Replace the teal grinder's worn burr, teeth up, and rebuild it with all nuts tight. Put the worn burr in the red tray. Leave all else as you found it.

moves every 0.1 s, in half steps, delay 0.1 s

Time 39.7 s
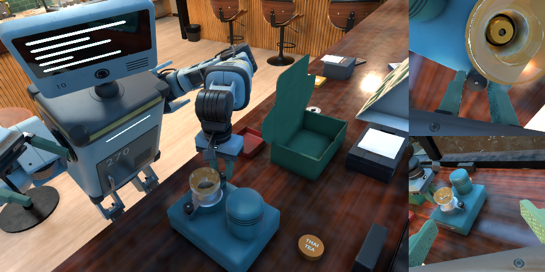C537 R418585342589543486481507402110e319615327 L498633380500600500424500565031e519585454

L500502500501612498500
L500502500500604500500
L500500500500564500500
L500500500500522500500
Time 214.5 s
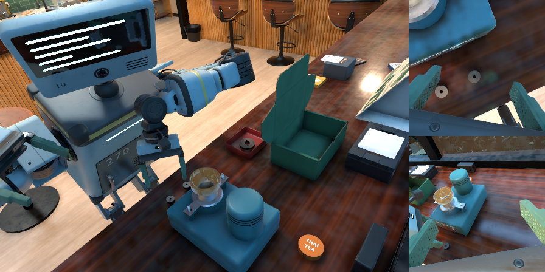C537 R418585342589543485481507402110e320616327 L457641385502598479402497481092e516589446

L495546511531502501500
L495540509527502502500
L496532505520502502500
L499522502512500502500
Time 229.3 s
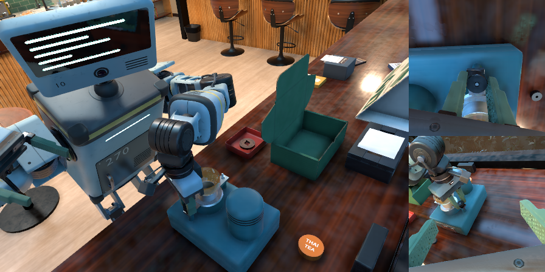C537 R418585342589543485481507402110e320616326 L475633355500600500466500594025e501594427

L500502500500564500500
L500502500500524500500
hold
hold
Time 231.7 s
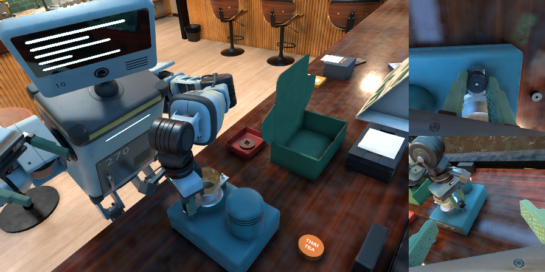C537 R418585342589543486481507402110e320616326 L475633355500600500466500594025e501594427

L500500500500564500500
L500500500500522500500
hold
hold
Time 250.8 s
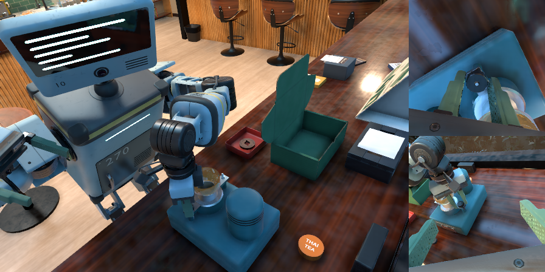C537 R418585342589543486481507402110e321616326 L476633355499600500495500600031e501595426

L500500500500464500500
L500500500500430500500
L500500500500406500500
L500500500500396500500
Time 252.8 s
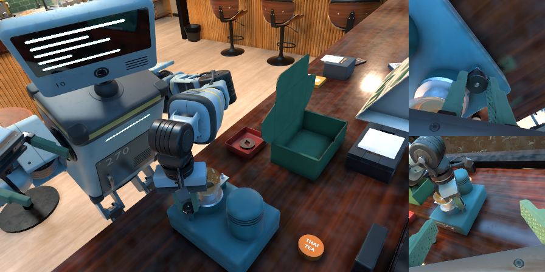C537 R418585342589543485481507402110e321616326 L475634355500600500402500521026e501592427

L500500500500606500500
L500500500500610500500
L500500500500610500500
L502500501500610500500
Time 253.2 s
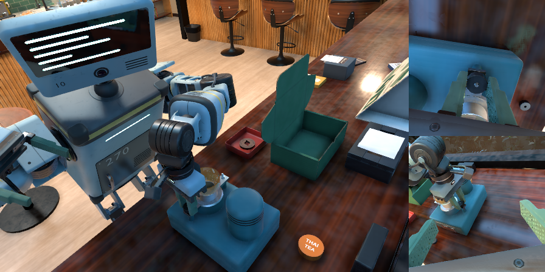C537 R418585342589543485481507402110e321616326 L475634355500600500448500585026e501594427

L502500501500602500500
L502500501500564500500
hold
hold
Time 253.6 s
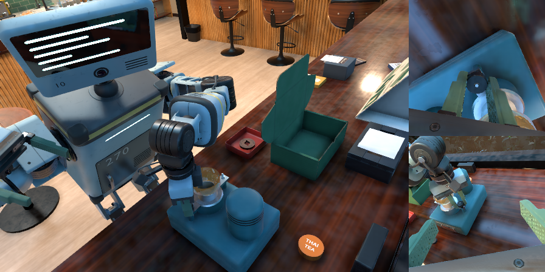C537 R417585342589543485481507402110e320616326 L475634355499600500494500600026e501595426

hold
L502500501498500499510
L502500501498500499505
L500500500500500500500
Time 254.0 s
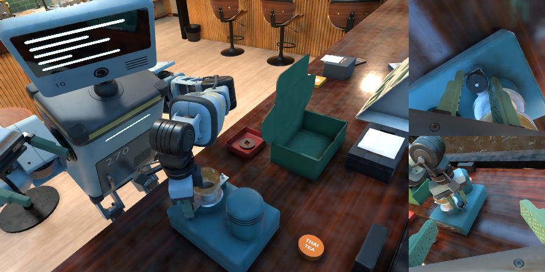C537 R418585342589543486481507402110e321616326 L476634355500600499494501600031e501595427

hold
L498500499500480500500
L498500499500446500500
L500500500500418500500
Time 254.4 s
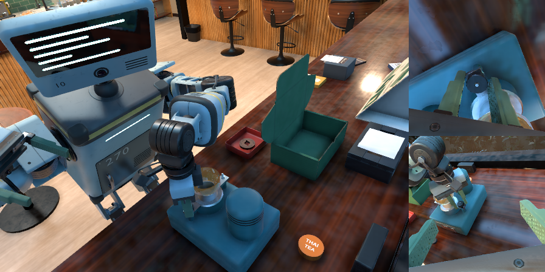C537 R418585342589543486481507402110e321616326 L475634355500600500476500597031e501595427

L500500500500400500500
L500500500500392500500
L500500500500390500500
L500500500499390502500
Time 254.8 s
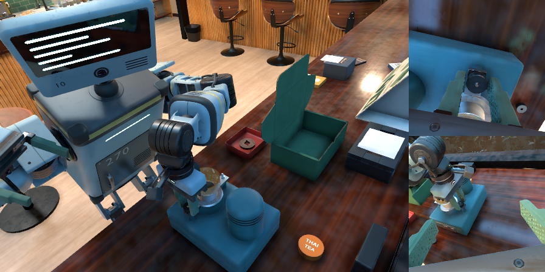C537 R418585342589543486481507402110e321616326 L475634355500600500414500551031e501593427

L500498500499390502500
L500498500500414500500
L500500500500458500500
hold
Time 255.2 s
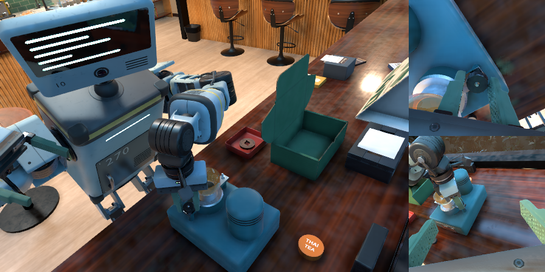C537 R418585342589543485481507402110e321616326 L475633355500600500400500494031e501592427

hold
hold
L500500500500502500489
hold
L500500500
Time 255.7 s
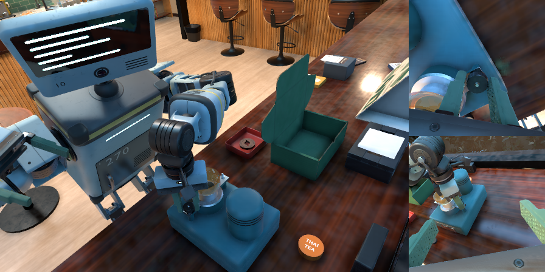C537 R418585342589543485481507402110e321616326 L475633355500600500400500495026e501592427

hold
L500500500500510500493
L500500500500532500504
L500500500501556498500
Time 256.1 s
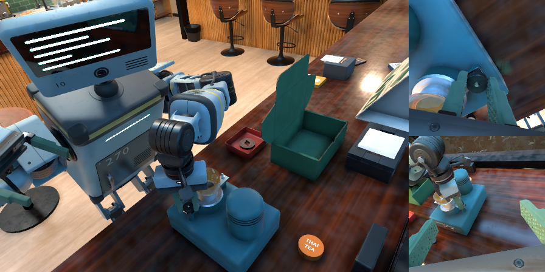C537 R418585342589543485481507402110e321616326 L475633355500600500400500505026e501592427

L500500500501578498500
L500500500500568500500
L500500500500534500500
hold
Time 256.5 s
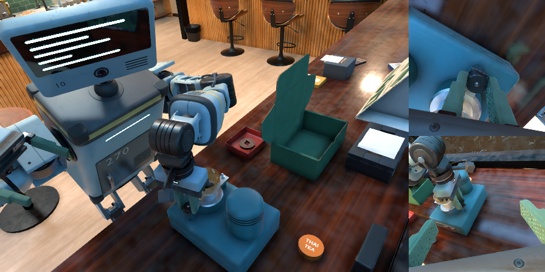C537 R418585342589543485481507402110e321616326 L475633355500600500412500547026e501594427

hold
L500500500500500500510
L500500500500500500506
L500498500
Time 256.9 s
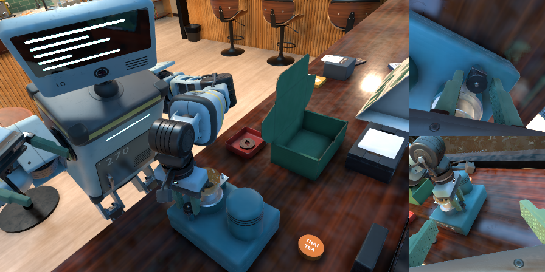C537 R418585342589543485481507402110e321616326 L475633355500600500412500547032e501594427

L498482501
L491462501496498499500
L474448509486496498500
L459448523476494497500
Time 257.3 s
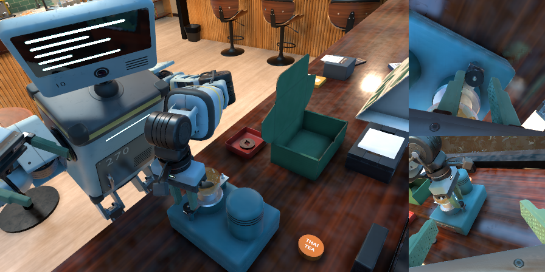C537 R418585342589543486481507402110e321616326 L473627356501600495411503546032e501590428

L455464545471492498500
L458488562471490500500e551482559
L464512577479488502500
L470528585491486503500
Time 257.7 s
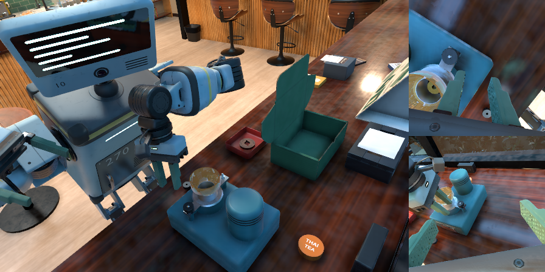C537 R418585343589543486481507402110e321616326 L464623369503597475408513538032e511586440

L478544587498486506500
L485554585503486505500
L496562580513488506500
L505564573522488504500
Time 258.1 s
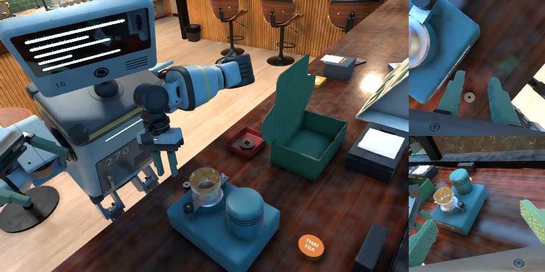C537 R418585343589543486481507402110e321616326 L460634387502597477405509528032e518590449

L515564561526490504500
L518558549526492504500
L522550536522494504500
L522542523516496503500
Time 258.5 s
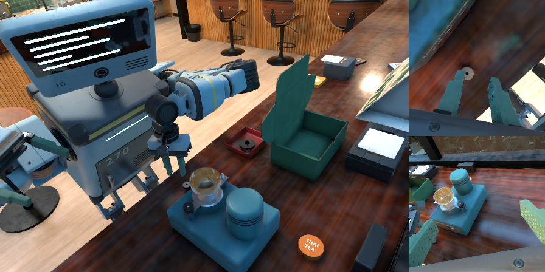C537 R418585342589543486481507402110e320616326 L464646398501600494403502523032e522596452

L521532515510498501500
L517522507506498500500
L510512503
hold
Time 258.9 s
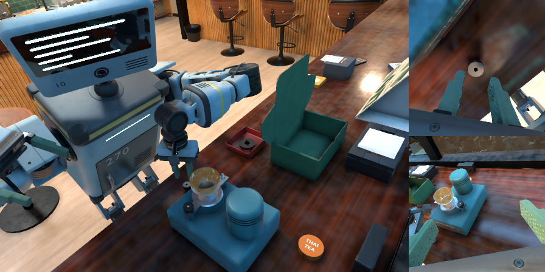C537 R418585342589543486481507402110e320616326 L468651401500600500402500522032e524600454

hold
L501516498500500500510e500500500
L501532498
L501538498
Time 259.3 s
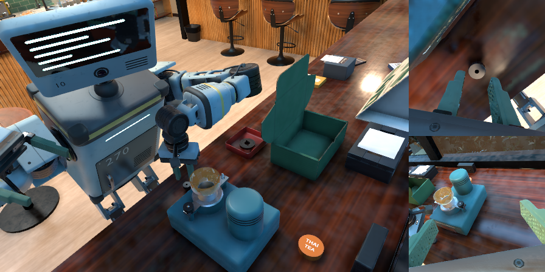C537 R418585342589543485481507402110e320616326 L468655400500600500402500522032e524601453

L500536500
L500530500
L500522500
L500512500
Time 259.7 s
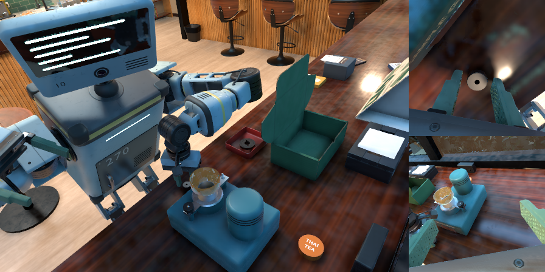C537 R418585342589543486481507402110e320616326 L468661400500600500402500522042e525604453

hold
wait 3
L500500500500500500478
hold
hold
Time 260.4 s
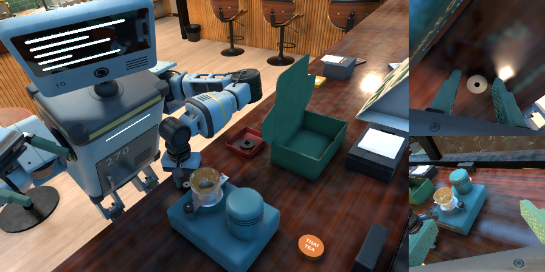C537 R418585342589543485481507402110e320616326 L468662400500600500402500522029e525605453

hold
L500490500498500499500
L501472498496498499493
L506450494490496497504
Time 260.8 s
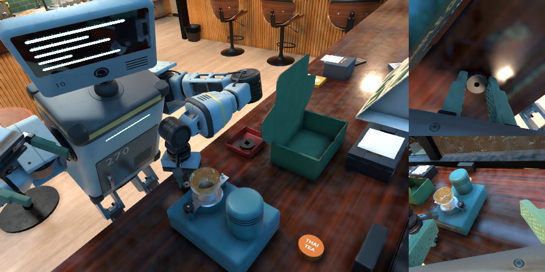C537 R418585342589543486481507402110e320616326 L468660400500600499402500521026e525603453

L514436488480494496500
L525426478472490496500
L537424469472488496500
L546424464478486496500
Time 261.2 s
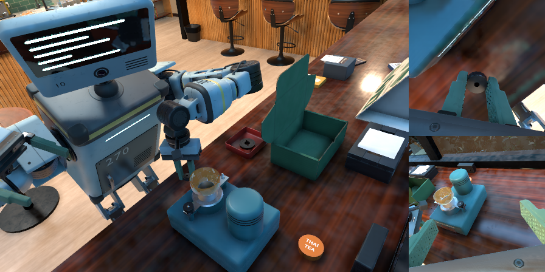C537 R418585343589543486481507402110e321616326 L472646397504599483401506515026e526596460

L553426462489484497500e498464520
L558434461498484499500
L560442462508484502500
L557456465517486507500
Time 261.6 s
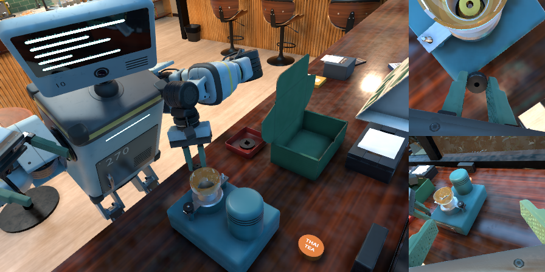C537 R418585343589543485481507402110e320616326 L484631388507597478400508503026e525590461

L551468470522490509500
L546482474523492507500
L538498478519494506500
L528510483513496504500
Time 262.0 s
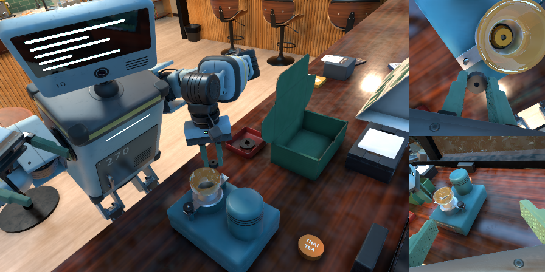C537 R418585342589543485481507402110e320616326 L495625382502600494400502496026e521589454

L517518493510496503500
L507516498
hold
L500502500
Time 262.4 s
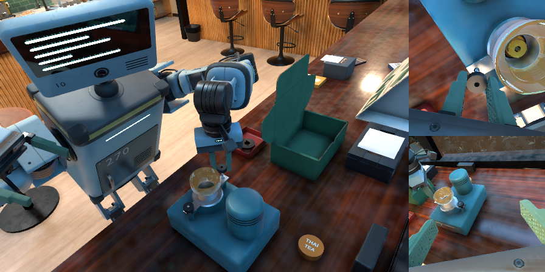C537 R418585342589543485481507402110e320616326 L498628380500600500400500494026e520590452

hold
hold
L500502500
L500506500
L501510498
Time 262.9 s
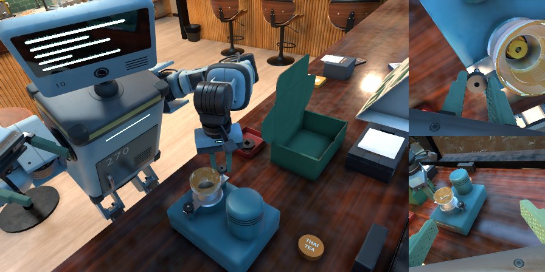C537 R418585342589543485481507402110e320616326 L498628380500600500400500494026e521590452

L501510498
L498510499
L499510502
L500510500
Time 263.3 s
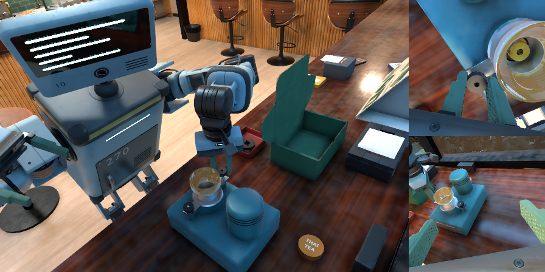C537 R418585342589543486481507402110e320616326 L498631380500600500400500494026e521592452

L500508500
L500510500
L500510500
L500510500
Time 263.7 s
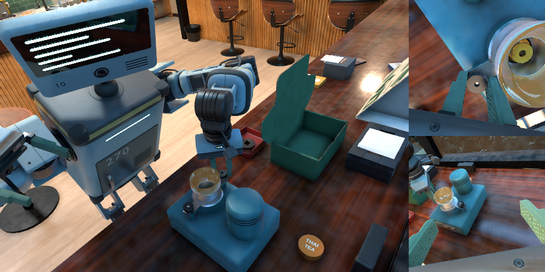C537 R418585342589543486481507402110e320616326 L498633380500600500400500494026e521593452

L500510500
L500512500
L500500500
hold
hold
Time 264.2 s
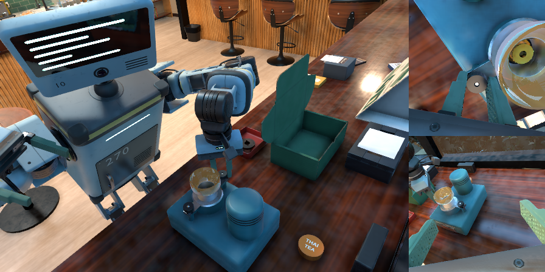C537 R418585342589543486481507402110e320616326 L498633380500600500400500494026e521593452

hold
hold
hold
L500500500500536500500
L500500500500572500500
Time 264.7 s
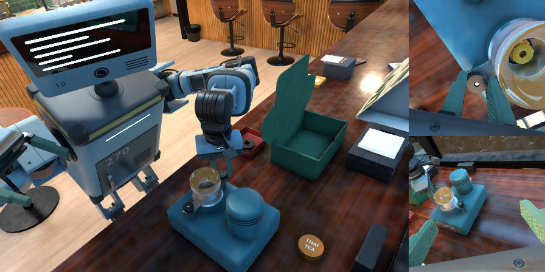C537 R418585342589543485481507402110e320616326 L498633380500600500400500505026e521593452

L500500500500594500500
L500502500500604500500
L500502500500610500500
L500502500501610498500
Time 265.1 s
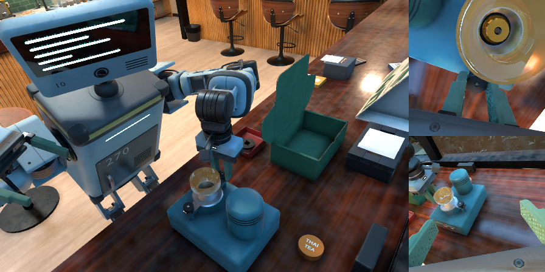C537 R418585342589543485481507402110e320616326 L497633380500600500431500572026e522596451

L500502500501610498500
L500502500500604500500e500500500
L500502500500564500500
L500502500500522500500
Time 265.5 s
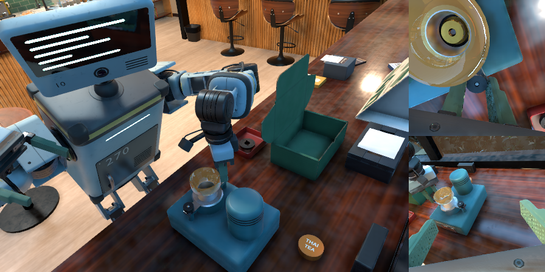C537 R418585342589543485481507402110e321616326 L497633380500600500492500600026e522597451

hold
hold
L500502500500464500510e499470510
L500502500500428500505
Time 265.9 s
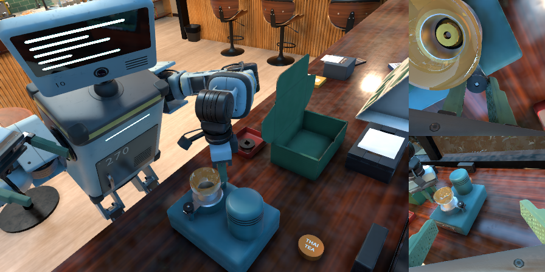C537 R418585343589543486481507402110e321616326 L498633380500600500484500599027e522595451

L500500500500406500500e496474507
L500498500500394500500
L500498500500390500500
L500500500500390500500
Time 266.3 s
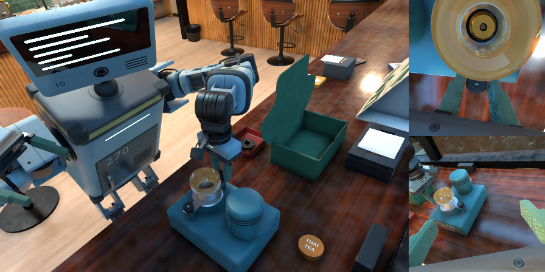C537 R418585342589543485481507402110e321616326 L498633380500600501420500560031e521590452

L500498500498390501500
L500500500498398501500e497480510
L500500500500436500500
L500500500
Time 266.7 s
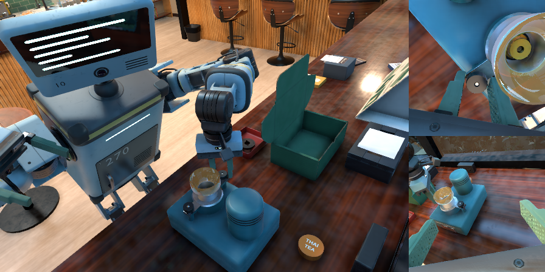C537 R418585343589543486481507402110e321616326 L497633380500600500400500496031e520587454

L501500498500496500500
hold
L500500500
L499500502500508500489
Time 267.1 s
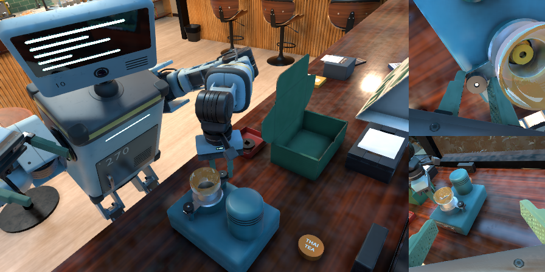C537 R418585342589543485481507402110e321616326 L498633380500600500400500494031e520587453

L500500500500536500500
L500500500500570500500
L500500500501594498500
L500500500501604498500
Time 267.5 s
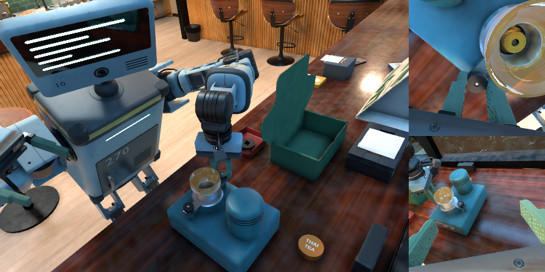C537 R418585342589543486481507402110e321616326 L498633380500600500408500539025e521589453

L500500500500608500494
L500500500500610500500
L500500500500612500500e501510498
L500500500500604500500
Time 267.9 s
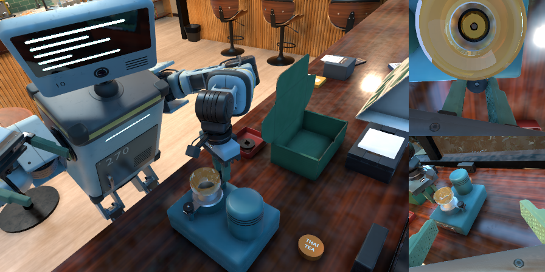C537 R418585342589543485481507402110e320616326 L498633380500600500467500594025e521593452

L500500500500564500500
L500500500500522500500
hold
hold
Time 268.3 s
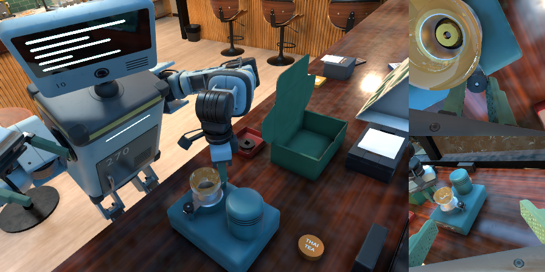C537 R418585342589543485481507402110e320616326 L498633380500600500494500600025e522594452

L500500500500464500510
L500500500500426500506
L500500500500406500500
L500500500500396500500
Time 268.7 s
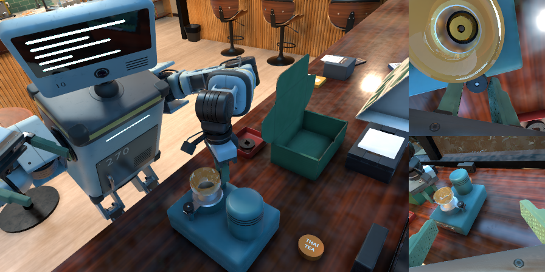C537 R418585342589543485481507402110e320616326 L498633380500600500451500587031e521592452

L500500500500390500500e496478507
L500500500500390500500
L500500500500390500500
L500500500500396500500
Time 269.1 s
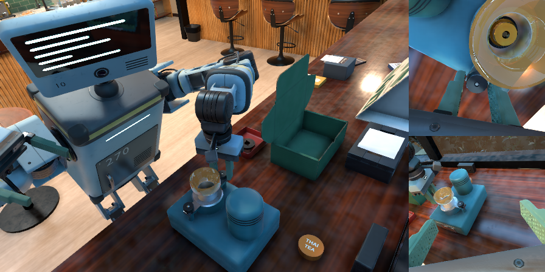C537 R418585343589543486481507402110e320616326 L498633380500600500403500523031e520588453

L500500500500436500500
L500500500498478499500
hold
L500498500500500500500
